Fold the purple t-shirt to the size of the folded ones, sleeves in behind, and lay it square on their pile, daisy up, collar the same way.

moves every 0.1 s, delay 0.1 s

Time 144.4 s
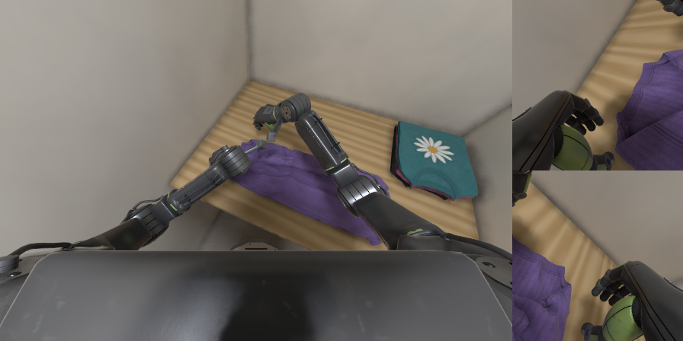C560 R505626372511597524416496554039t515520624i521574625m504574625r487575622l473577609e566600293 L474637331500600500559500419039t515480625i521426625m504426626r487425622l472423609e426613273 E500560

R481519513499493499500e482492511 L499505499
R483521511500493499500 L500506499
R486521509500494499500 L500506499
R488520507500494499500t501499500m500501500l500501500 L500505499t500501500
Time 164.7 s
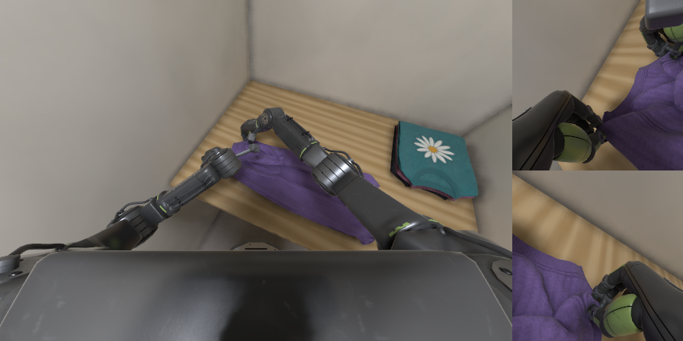C560 R490651379500600503421498561000t517545621i521560626m504556625r487552622l473555609e550592300 L467637333494600503554505416000t518449620i520438627m503449623r487450622l472448610e420611271 E500560

R497482504503499501500m500494497l500499500 L499496499e498497504
R497482504504499501500 L499496500
R498482504504499501500 L499496500
R498482503504499501500 L499496499
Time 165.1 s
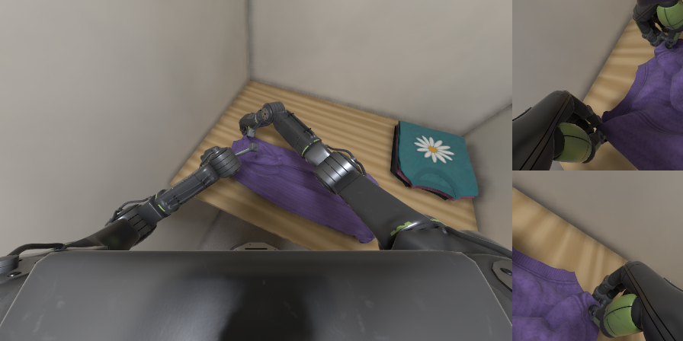C560 R489644381498600508420493559000t516545621i520560626m504556625r487552622l473554609e552591301 L466636333494600503554505416000t518449620i520438627m503449623r487450622l472448610e419611272 E500560

R498482503504499501500 L498495499
R498482502503499502500 L498495500501500501500
R497482502503499502500 L499493500501501501500
R498482503502499502500 L499492499500502501500
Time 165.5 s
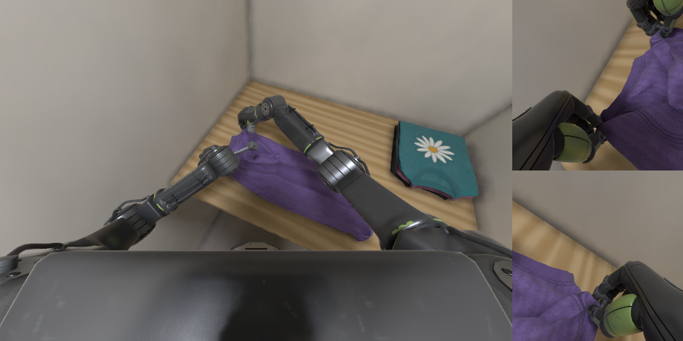C560 R488636383496599513419489558000t516545621i520560626m504556625r487552622l473554609e553590302 L465635333493600503554506416000t518449620i520438627m503449623r487450622l472448610e419610273 E500560

R498482503502499502500 L498490499500502502500
R498482502502500502500 L497488500501502502500
R498482502502500502500 L497486500501502502500
R498481502502499502500 L497484500
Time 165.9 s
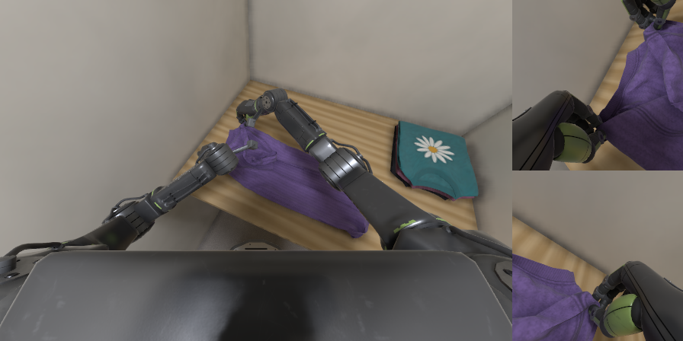C560 R487630384493599516419485557000t516545621i520560626m504556625r487552622l473554609e554589303 L465631333492600504551508415000t518449620i520438627m503449623r487450622l472448610e418609274 E500560

R498482502502499502500 L499483500500502501500e512507496
R498483501502499502500 L498482500500503502500e525518485
R499483501502499502500 L497482499501502502500e529518483
R499483501 L497482499501501502500e528514487
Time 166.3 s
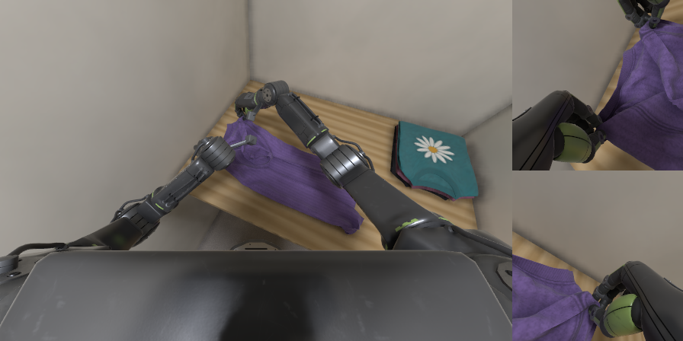C560 R485622386490598519419481555000t516545621i520560626m504556625r487552622l473554609e555587304 L463623334489599504548509413000t518449620i520437627m503449623r487450622l472448610e426614270 E500560

R499485501501499501500 L497483500501501502500e526510491
R498488500502499502500 L497486500e522507494
R499490500 L498488500500501501500e516504497
R500493499 L499491499e511502499
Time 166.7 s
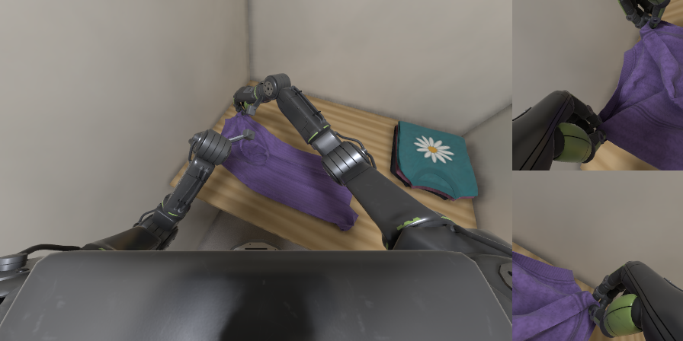C560 R484616386487597521418478553000t516545621i520560626m504556625r487552622l473554609e555586305 L461617334488599505547510412000t518449620i520437627m503449623r487450622l472448610e435617267 E500560

R500495499 L499495499e506501499
L500497499e502501500
hold
hold
